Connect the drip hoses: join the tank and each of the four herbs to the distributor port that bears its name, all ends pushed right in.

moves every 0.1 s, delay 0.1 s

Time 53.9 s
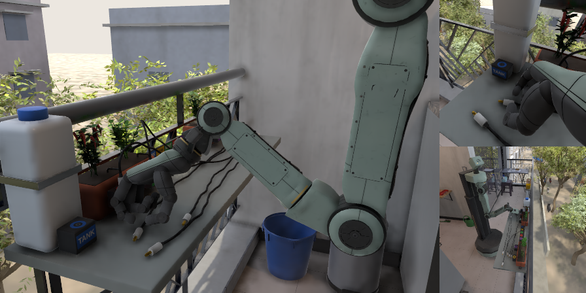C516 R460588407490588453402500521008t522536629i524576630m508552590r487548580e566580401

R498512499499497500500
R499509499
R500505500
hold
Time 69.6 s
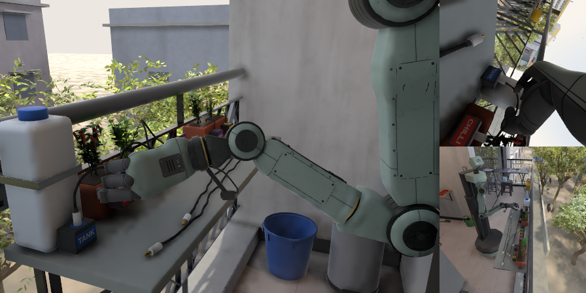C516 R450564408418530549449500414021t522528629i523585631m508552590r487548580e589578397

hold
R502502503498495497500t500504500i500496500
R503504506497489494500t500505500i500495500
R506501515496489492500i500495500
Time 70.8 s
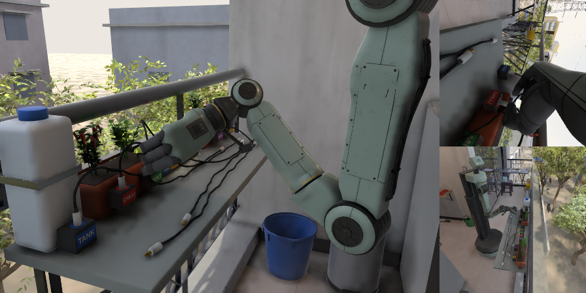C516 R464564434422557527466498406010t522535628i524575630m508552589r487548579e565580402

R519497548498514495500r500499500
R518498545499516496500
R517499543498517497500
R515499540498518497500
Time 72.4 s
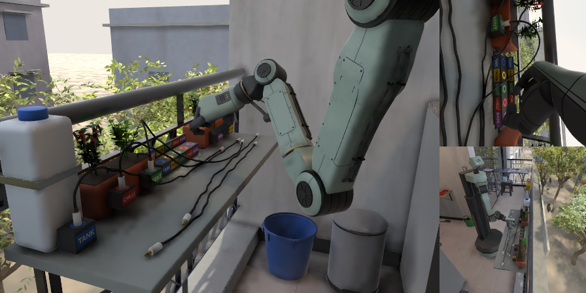C516 R492565511477577560405494470009t522536628i524577630m508552590r487548580e557576429

R509511541495515499500
R509515542494516499500
R507521542494516500500
R506527541495515500500
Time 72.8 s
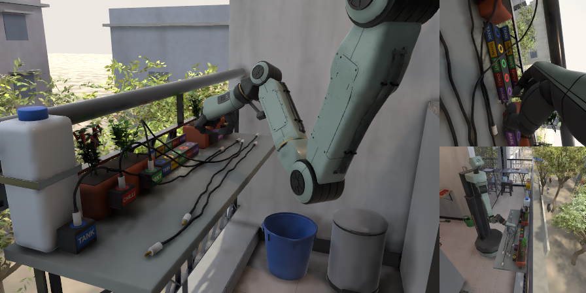C516 R497570529492582556400494494009t522536628i524577630m508552590r487548580e555572437

R504528535496513500500
R502525527496511501500
R501517516498507501500
R501507506
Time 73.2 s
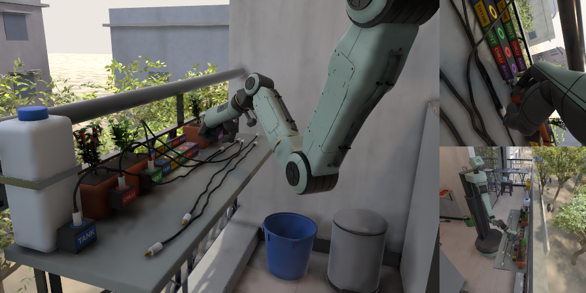C516 R500582544502587549401494514009t522536628i524577630m508552590r487548580e554570443

R500501500
hold
hold
hold
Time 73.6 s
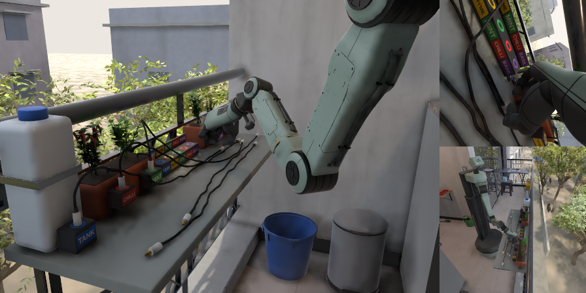C516 R500584545503587549402494516009t522536628i524577630m508552590r487548580e554570443

R500508498500499500500
R500515497500498500500
R500517497
R501514498501499500500
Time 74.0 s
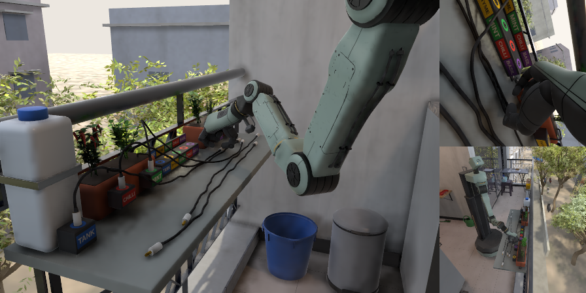C516 R500587545502587550401494515009t522536628i524577630m508552590r487548580e554571441

R506508498
R512503498
R514502498
R515501497t500500501
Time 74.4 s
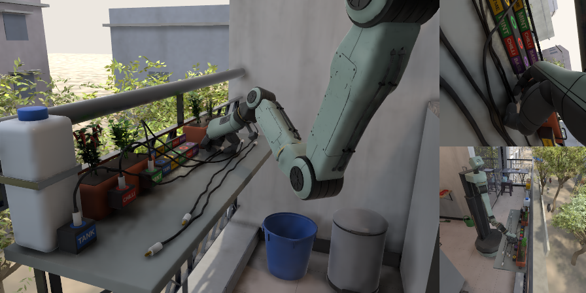C516 R503591544501586551401493514009t522536628i524577630m508552590r487548580e557572438

R515501497
R513501498t500499501
R502501500
R491501502t501498501
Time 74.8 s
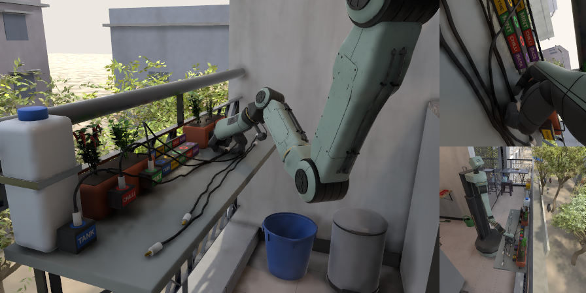C516 R508591543501586551401493514008t522537628i524577630m508552590r487548580e558573437

R485501503
R484500503
R484500503
R486501502500500500500t501499501
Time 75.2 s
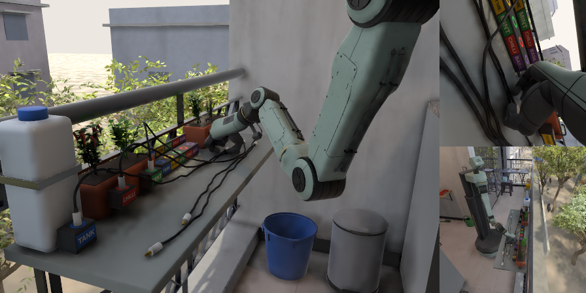C516 R503591544501586550401494514010t522536629i524577630m508552590r487548580e556572438

R494501500
R502501499t501500501
hold
R502501500
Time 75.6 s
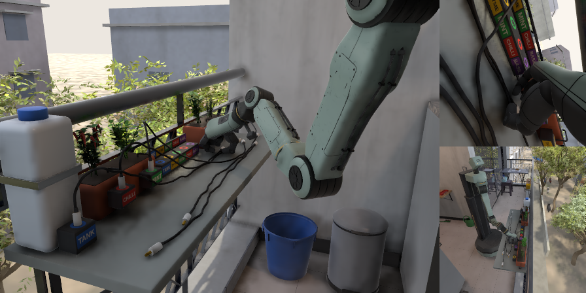C516 R501590544502587550401494514009t522536629i524577630m508552590r487548580e555572439

hold
hold
R502497505498499499500t501498501
R504495511497497498500
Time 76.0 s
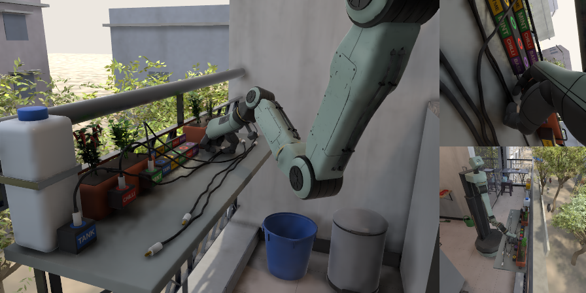C516 R501590544502587550401494514008t522537629i524577630m508552590r487548580e555572439

R504495514497497499500t500499500
R505498512498498499500
R508499506t499501499
R511500501
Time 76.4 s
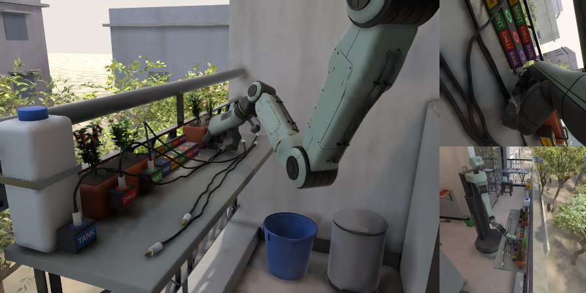C516 R503589549502589547401497510010t523535629i524577630m508552590r487548580e555568446

R514500498
R515500499
R514500499
R512501499
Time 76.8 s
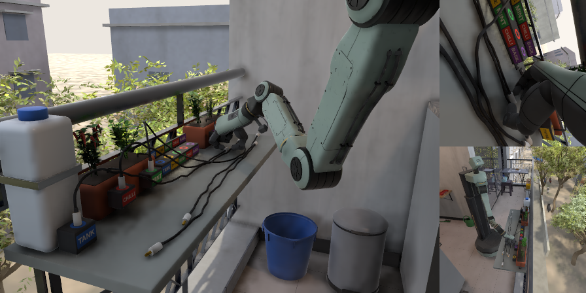C516 R509589549502588547401496510009t522536629i524577630m508552590r487548580e557569446

R502501500i500499500
R490500501
R485500501
R485499501
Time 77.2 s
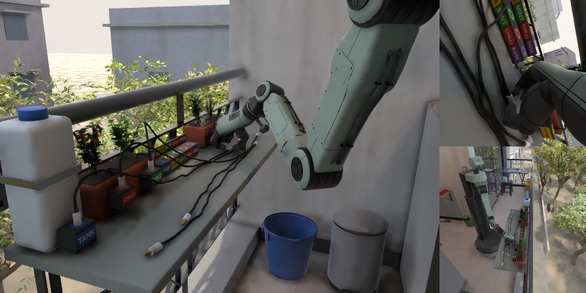C516 R508589549502588547401496510009t522536628i524576630m508552590r487548580e557569446

R485499501
R486499502
R494499501
R502500499
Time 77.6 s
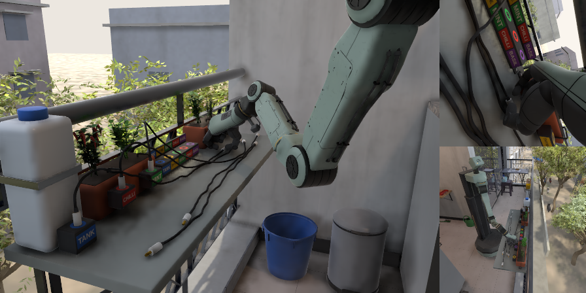C516 R503589549502588547401497510009t522536628i524576630m508552590r487548580e555568447

R504500499
R502500500
hold
hold
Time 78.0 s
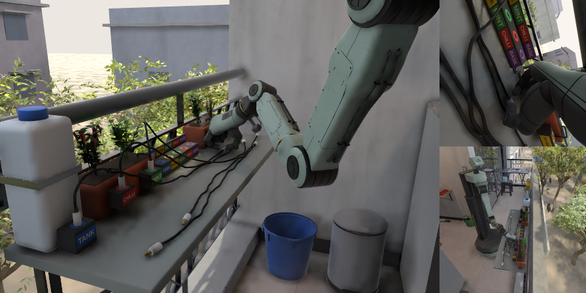C516 R504589549502588547401497510009t522536628i524576630m508552590r487548580e555568447

hold
hold
R501499499
hold
R496500500
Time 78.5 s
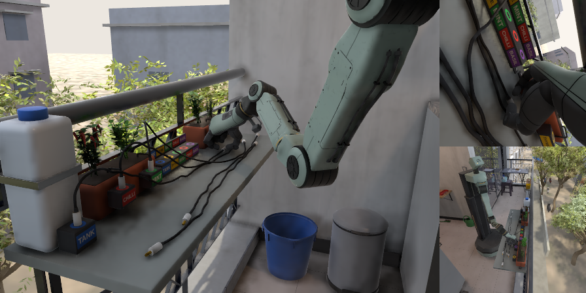C516 R504589549502588547401497510009t522536628i524576630m508552590r487548580e555568447

R491500501
R488499501
R489499501
R497500501
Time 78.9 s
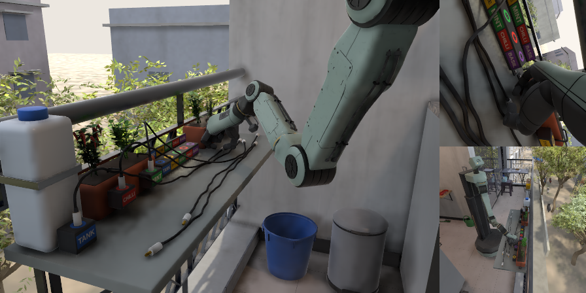C516 R501589549502588547401497510009t522536628i524576630m508552590r487548580e554568447

R504500500
hold
hold
hold
